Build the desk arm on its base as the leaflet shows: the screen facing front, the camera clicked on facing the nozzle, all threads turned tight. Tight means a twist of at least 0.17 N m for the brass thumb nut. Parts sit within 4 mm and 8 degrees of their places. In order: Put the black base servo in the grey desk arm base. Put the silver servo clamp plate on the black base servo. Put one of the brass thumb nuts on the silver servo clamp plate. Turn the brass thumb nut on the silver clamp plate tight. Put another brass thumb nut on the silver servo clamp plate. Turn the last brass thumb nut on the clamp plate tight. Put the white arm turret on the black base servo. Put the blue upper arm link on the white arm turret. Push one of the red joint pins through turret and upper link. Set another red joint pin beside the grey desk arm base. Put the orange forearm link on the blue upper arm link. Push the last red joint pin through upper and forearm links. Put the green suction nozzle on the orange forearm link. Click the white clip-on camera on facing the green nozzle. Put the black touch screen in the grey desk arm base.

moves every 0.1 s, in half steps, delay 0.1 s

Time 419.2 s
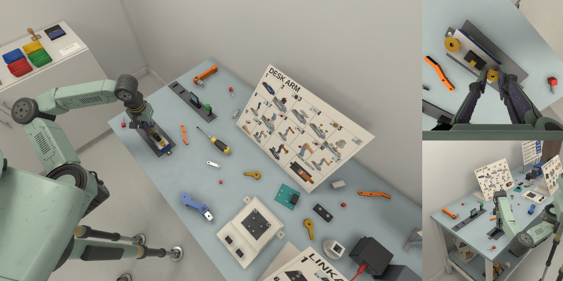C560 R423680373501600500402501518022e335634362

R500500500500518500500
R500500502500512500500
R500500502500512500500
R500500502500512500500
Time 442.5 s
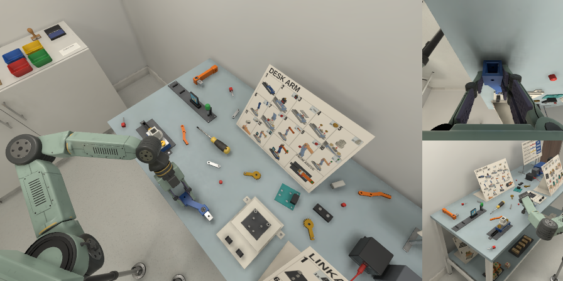C560 R466689298537582457576500565032e353632322

R500476500
R500450500
R498420502502500498500e494478489
R495404509505504495500e492478487
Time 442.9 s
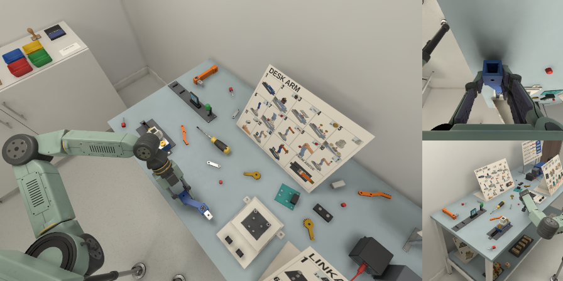C560 R466682298537582457576500565032e353630321

R480408533522514487500
R466424559539526478500
R454440579553534472500
R451450584559538472500
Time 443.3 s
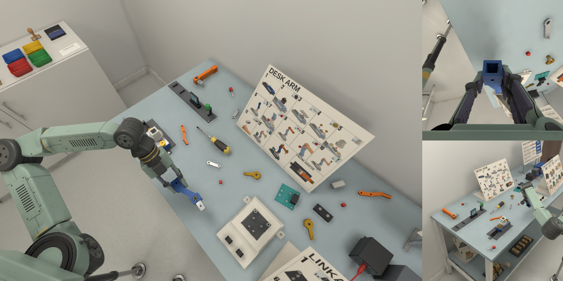C560 R461665307542585469582479554032e348626316

R449456586561538475500
R448456588563538477500
R448456590566538481500
R450456588567536485500
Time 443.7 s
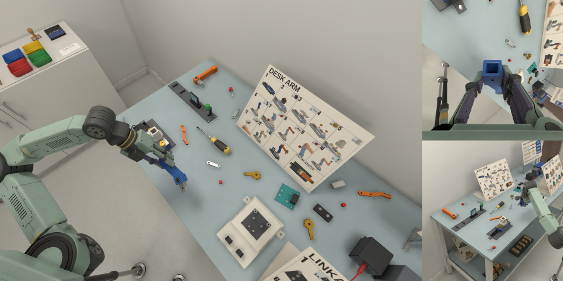C560 R451655324552585494585449515032e337633310

R449454586567536491500
R450454588570534494500
R450454588571532500500e478540485
R448454588571532504500
